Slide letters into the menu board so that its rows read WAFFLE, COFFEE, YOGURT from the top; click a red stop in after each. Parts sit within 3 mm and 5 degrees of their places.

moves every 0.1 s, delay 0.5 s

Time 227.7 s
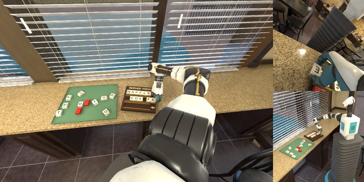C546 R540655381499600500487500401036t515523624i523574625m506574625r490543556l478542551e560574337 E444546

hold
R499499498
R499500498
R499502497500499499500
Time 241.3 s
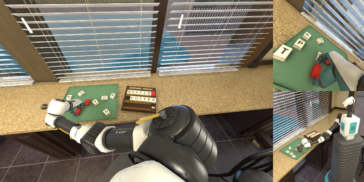C546 R391661359500600500500500600050t515514625i524579626m506579626r490540566l479539559e458607290 E444546

R502475499i499489499m500489498r500500497l500500498
R505476499500497500500
R509482500500492500500r500501497l500500498
R516491500500487500500
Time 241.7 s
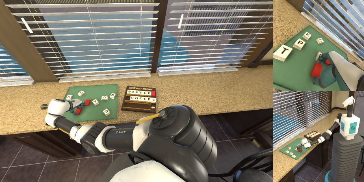C546 R391660359500600500500500600047t515517624i524579625m506579625r490540562l479540556e458607290 E444546

R522495502500483500500
R528498503500479500500r499501499l500501499
R534499504500476500500
R539499505500472500500
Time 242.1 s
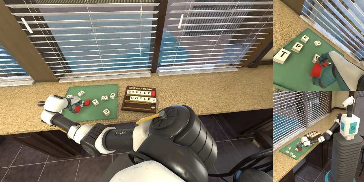C546 R392652359500600500497500600047t515517624i524579625m507579625r490540559l479540553e460609288 E444546

R544499505501468500500r500502499l500501499
R549498506501465500500
R554498507500463500500
R557497508500462500500
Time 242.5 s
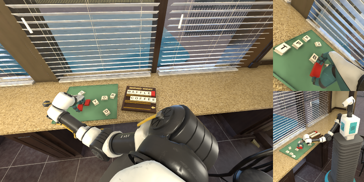C546 R401651361500600499474500596047t515517624i524579625m507579625r490541557l478541552e470618287 E444546

R559498508500462500500
R559498507500462500500
R558498507500463500500
R557498507500465500500
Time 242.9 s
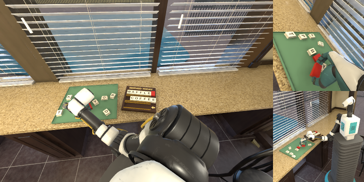C546 R418652363500600500436500577047t515517624i524579625m507579625r490543556l478542551e492628293 E444546

R557498508499467500500
R558498508499467499500
R558498510499468499500
R561498511499468500500
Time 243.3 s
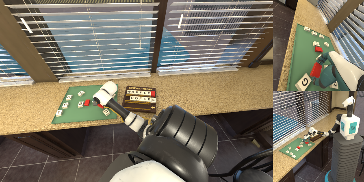C546 R440652366500600501407500536047t515517624i524579625m507579625r490543556l478542551e526624311 E444546

R563498512499468500500
R567498513500467500500
R571498513500465500500
R574497514500464500500
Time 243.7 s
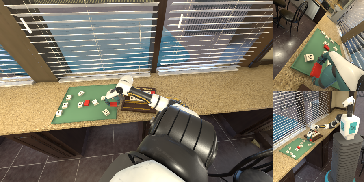C546 R462652368500600501400501491047t515517624i524579625m507579625r490543556l478542551e553599328 E444546

R574497513499464500500
R573497513499466499500
R570497511500468499500
R564498510500471499500
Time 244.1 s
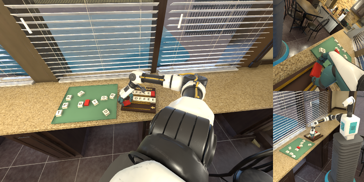C546 R486652371500600501414500449047t515517624i524579625m507579625r490543556l478542551e561572337 E444546

R558500508500474499500
R549503506500479499500
R540504505501483498500
R530504503501488498500
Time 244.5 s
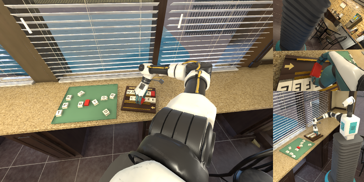C546 R514652376499600500447499415047t515517624i524579625m507579625r490543556l478542551e561566339 E444546

R519502502500493498500
R510501500500496499500
hold
hold
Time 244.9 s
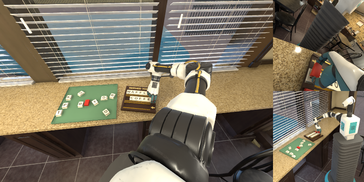C546 R534653379498600500478499403047t515517624i524579625m507579625r490543556l478542551e561568338 E444546

hold
hold
hold
R500497498
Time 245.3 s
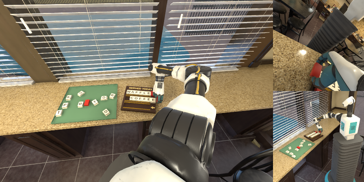C546 R541655380499600500487500401047t515517624i524579625m507579625r490543556l478542551e561571337 E444546

R499496497
hold
R499497498
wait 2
R500498498
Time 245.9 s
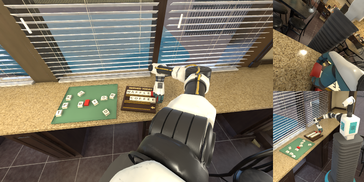C546 R541655380500600500487500401047t515517624i524579625m507579625r490543556l478542551e561570337 E444546

R500500499
R500502500
R499503500
R495502500500499499500
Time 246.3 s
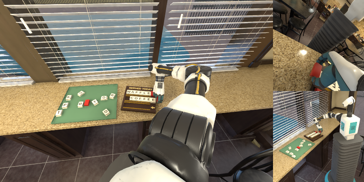C546 R541654380500600500487500401047t515517624i524579625m507579625r490543556l478542551e561571337 E444546

R491501500
R485499499
R482498500
R480498500501500500500
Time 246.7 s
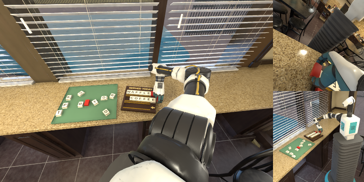C546 R541655381500600500487500401047t515517624i524579625m507579625r490543556l478542551e560574337 E444546

R481498500
R484498500i500490499m499490498
R489498500
R494498499
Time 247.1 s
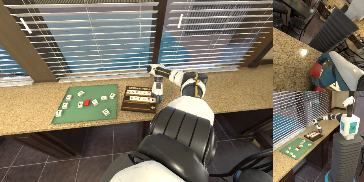C546 R537656381501600500488500401047t515517624i524579625m507579625r490543556l478542551e558580336 E444546

hold
hold
hold
hold
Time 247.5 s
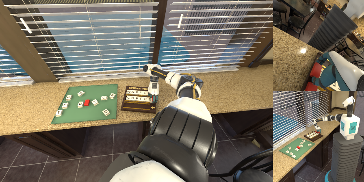C546 R531656382500600500488500401047t515517624i524579625m506579625r490543556l478542551e555584336 E444546

hold
R499498498
R499499498
R499500498
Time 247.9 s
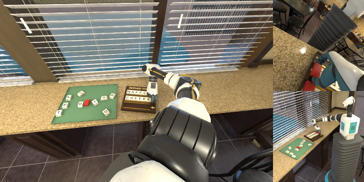C546 R530656382501600500488500401047t515517624i524579625m506579625r490543556l478542551e555585336 E444546

R499501498
R499501498
R500501498
R500500498
R500499498500500500500
hold
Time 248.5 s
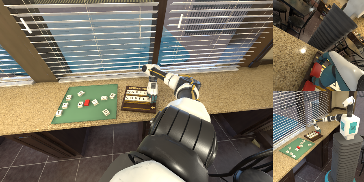C546 R530657382500600500488501401047t515517624i524579625m506579625r490543556l478542551e554585336 E444546

hold
Rt500510498i500495499m500495499
Rt500501500i500500501m500499500
Rt500498500i500502500m500502500
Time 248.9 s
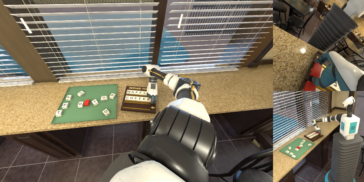C546 R530658382500600500488500401047t515517624i524579625m506579625r490543556l478542551e554586336 E444546

Rt500496500i500504500m500504500
hold
hold
Rm500499500
R499498499500500500500t500496500m500499500
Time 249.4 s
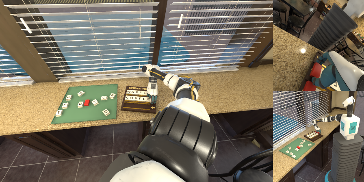C546 R530658382500600500488500401050t515516624i524580626m506580625r490543556l478542551e554586336 E444546

R499496499t500495500
R499493498i500499500
R500491497t500494500
R500490497
R499491494t500498500
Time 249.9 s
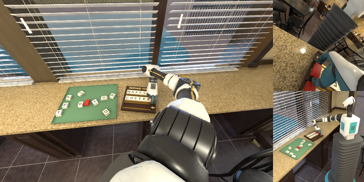C546 R530658382500600500488500401052t515515624i525583626m506582625r490543556l478542551e554586336 E444546

R498493490t500501500r500498504l500498503
R498496483i499500500r500499504l500499503
R498498479499500501500r500498507l501498506
R498499480l501499504
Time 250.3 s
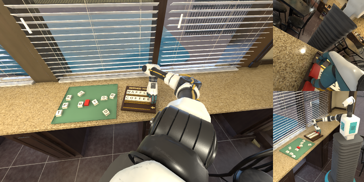C546 R530656382500600500488500401057t515510624i525582626m506582625r490543556l478542551e555583336 E444546

R498500485r500500503l500500503
R498500492r500500502l500500502
Rr500500502
hold
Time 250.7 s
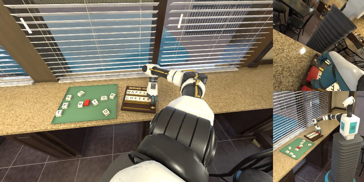C546 R529655377500600500488500401057t515511624i524582626m506582625r490541560l478540555e560575337 E444546

Rr500500501l501500501
Rr500500501
R500498498l500499501
R500501498
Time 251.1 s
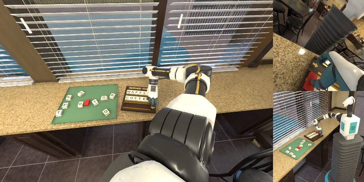C546 R529655373499600499488499401057t515511624i524582626m506582625r490540565l478540558e561570337 E444546

R500503498
R500505498
R500508498
R500510498t500501501
R500511497
R501512497
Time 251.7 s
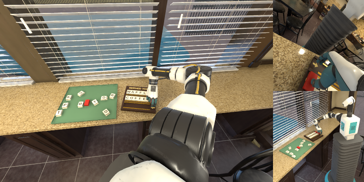C546 R529656374499600499488499401056t515511624i524582626m506582625r490540566l478539560e561571337 E444546

hold
Rt499500501
Rt498500501
Rt498499501
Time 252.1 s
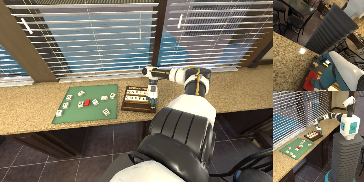C546 R529656375500600502489502401056t516511624i524582626m506582625r490540566l478539560e561573338 E444546

hold
Rt498498501
R501508496t499504500i500495500m500495500
R501503497
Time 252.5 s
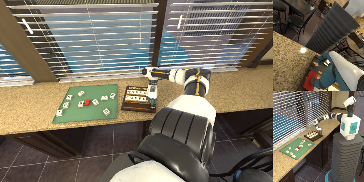C546 R529656376501600503489503401054t516513624i524582626m506582625r490540566l478539560e562573339 E444546

R501497497i500495500m500495500
R501491496t499504500i500497500
R498485495497502501500t500504500m500498500
R493482496498504500500t501511499i500494499m500494499r500500497l501501498
R486484496499507500500t501518497i499490498m500491498l501501497
R479490495499512500500t500498500i500501500m500501500r500500501l500500501
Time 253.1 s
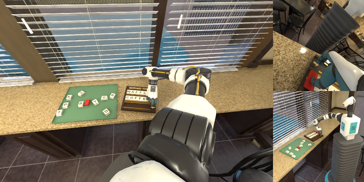C546 R529656375500600502489502401048t515514624i524577626m506577625r490540566l478539560e561572338 E444546

R471494495499517499500m500505501r500500502l500500502
R463497495499521499500
R457498494500525499500
R450497494500529499500
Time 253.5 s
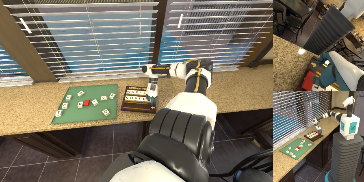C546 R526652374500600499484499401029t516526623i523570625m506571624r490540564l479539558e561564339 E444546

R445497493500533499500
R440497493499537499500
R439498493500539499500
R438498494500540499500
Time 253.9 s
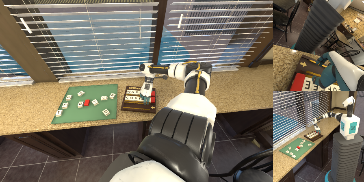C546 R513651372501600498458499409042t515518624i524575625m506575625r490540566l479539560e560568338 E444546

R440498494500539499500
R442498495500538500500
R444499495501537500500
R445499495501537500500
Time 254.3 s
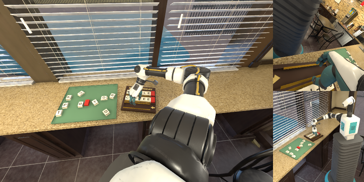C546 R491650370502600497422500438042t515518624i524575625m506575625r490540566l479539560e560574337 E444546

R446498495501538499500
R447498496501539499500
R448498496501540499500
R450499497501540498500
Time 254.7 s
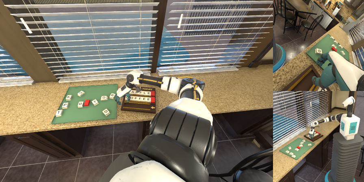C546 R469650369502600495401501484042t515518624i524575625m506575625r490540566l479539560e556591332 E444546

R451499497500541498500
R450499496500543497500
R452499496500543497500
R453499496501543497500
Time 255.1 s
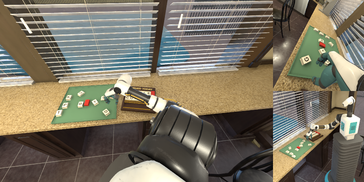C546 R449649368500600494406501534042t515518624i524575625m506575625r490540566l479539560e535618317 E444546

R457500497501541497500
R460499497501539497500
R464499497501536497500
R468499497501533497500
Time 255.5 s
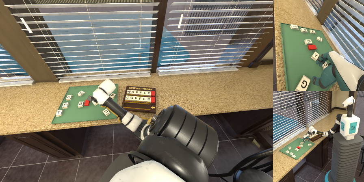C546 R430649368498600493439504579042t515518624i524575625m506575625r490540566l479539560e500628300 E444546

R473499497501529498500
R477499498501526499500
R482499499501521499500
R486500499500517499500
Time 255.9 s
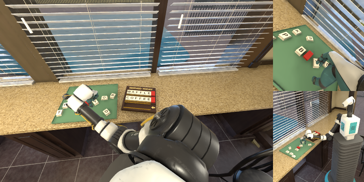C546 R414649367498600494487505599042t515518624i524575625m506575625r490540566l479539560e475620293 E444546

R491500499500512500500
R494500498500507500500
hold
hold
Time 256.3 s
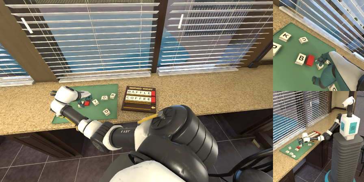C546 R405649367499600496522504597042t515518624i524575625m506575625r490540566l479539560e462610294 E444546

hold
hold
hold
R501499499
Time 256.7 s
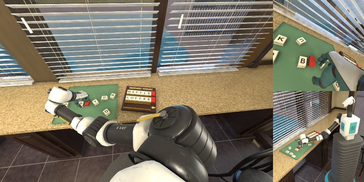C546 R402650367499600496533504594042t515518624i524575625m506575625r490540566l479539560e458604296 E444546

hold
R501499499
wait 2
B501502498
B505508490
B511518477
B517529463
B524539451
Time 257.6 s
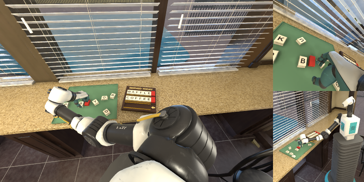C546 R402650367499600496533504594042t515518624i524575625m506575625r490540566l479539560e458605296 E444546

B529547442
B533552435
B536555430
B537556428
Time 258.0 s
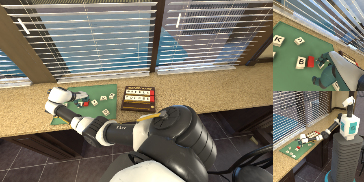C546 R401650367499600496533505594042t515518624i524575625m506575625r490540566l479539560e455604294 E444546

B536554430
B533551434
B530546440
B525539450
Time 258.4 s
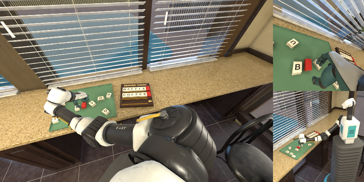C546 R402650367499600496533504594042t515518624i524575625m506575625r490540566l479539560e456604296 E444546

B518530463
B511520475
B505509488
hold
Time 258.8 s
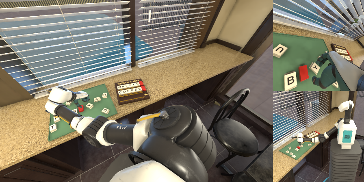C546 R403650368499600496533504594042t515518624i524575625m506575625r490540566l479539560e458605296 E444546

hold
hold
hold
hold
